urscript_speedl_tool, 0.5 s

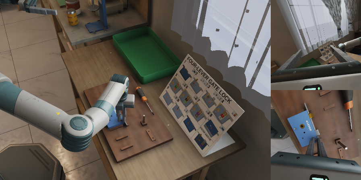R -73 1069 818, 0 100 0, 100 0 -7, 13. L -357 613 1145, 99 7 -14, -15 12 -98, 128. Base. Camera 1125, 0 72 69, 100 0 0

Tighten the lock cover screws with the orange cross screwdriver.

speedl(in_tool([0.094, 0.027, -0.065, -0.05, -0.18, -0.87]), a=5) # right
rq_move(230) # right
speedl(in_tool([0.000, 0.000, 0.000, 0.00, 0.00, 0.00]), a=5) # left
rq_move(0) # left
set_base([0.000, 0.000, 0.000])
